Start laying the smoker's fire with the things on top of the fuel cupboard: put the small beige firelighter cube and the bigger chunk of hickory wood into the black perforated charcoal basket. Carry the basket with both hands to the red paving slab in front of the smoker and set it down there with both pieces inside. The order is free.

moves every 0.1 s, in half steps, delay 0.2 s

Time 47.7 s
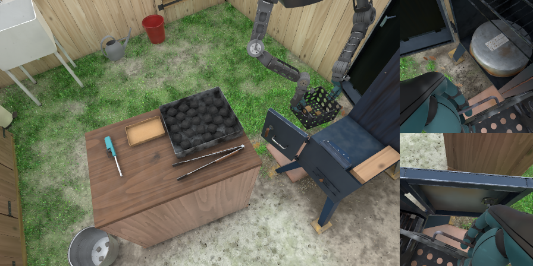C556 R645808491560579493422557474010t515538623i521566624m504561624r488561620e564716538 L696808509456580459422443474009t515461623i521435624m505440623r487440620e739717593

R496502495 L506500498
R496508495e496512499 L506508498e507510502
R496518495e494522500 L506516498e509520501
R495524498e493530498 L506522498e510528503
R496530495e493534498 L506530498e507534502
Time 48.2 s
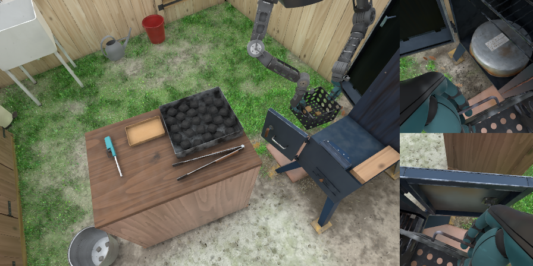C556 R645809491561579493422557474010t515538623i521566624m504561624r488561620e564717538 L696809509456580459422443474009t515461623i521435624m505440623r487440620e739718593

R496538495e496540499 L506538498e505540502
R496544495e498544501 L506544498e503544503
R496550495t506524490e500544500 L506550498e499544503
R496548495e500544500 L506548498e501544502
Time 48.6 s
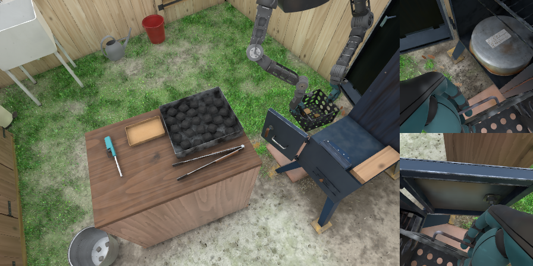C556 R645816491561579493422557474010t515538623i521566624m504561624r488561620e564725538 L696816509456580459422443474009t515461623i521435624m505440623r487440620e739725593

R496542495e496542499 L506540498e505542502
R496540495e496542499 L506538498e506542504
R495540493e496542499 L506540498e503542503
R495538493e496542499 L506538498e505542502
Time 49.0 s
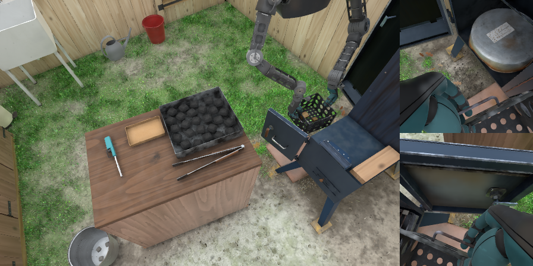C556 R645826491561579493422557474010t515538623i521566624m504561624r488561620e565734538 L696826510456580459422443474009t515461623i521435624m505440623r487440620e738735593

R496538495e496542499 L506538498e505542502
R496536495e493542498 L508536497e508542504
R496540495e496542499 L506538498e505542502
R495538493e496542499 L505538496e505542502
